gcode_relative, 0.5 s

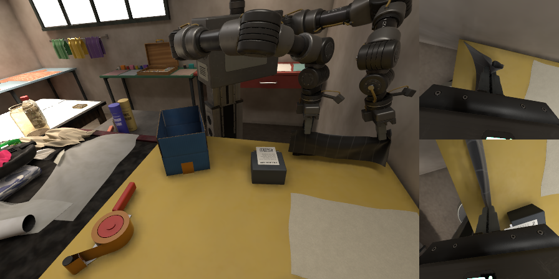R 444 81 951, 5 6 -100, 76 -65 0, 2. L 599 265 950, 24 27 -93, 76 -65 1, 2. Base. Camera 908 -500 1366, -79 29 -54, 40 91 -8

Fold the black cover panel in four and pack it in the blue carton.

T1 G91 G1 X-15.4 Y15.1 Z-19.6 A-1.0 B0.7 C0.0 S0.7
T2 G91 G1 X-15.7 Y15.4 Z-19.7 A-0.8 B0.8 C0.0 S0.0
